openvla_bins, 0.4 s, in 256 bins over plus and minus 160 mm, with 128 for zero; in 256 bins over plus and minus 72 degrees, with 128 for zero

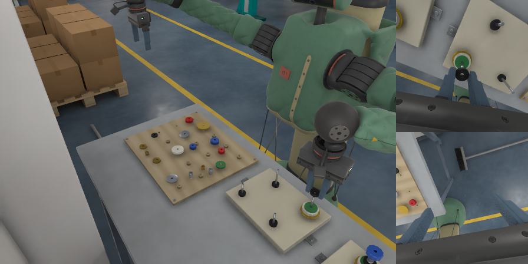R -226 -360 1194, 3 81 59, -51 -49 70, 110. L 297 147 748, 3 81 59, -72 -39 57, 24. Camera 1497, -3 -81 -59

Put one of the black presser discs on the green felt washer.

128 128 128 128 128 128 255 128 135 133 128 129 129 47
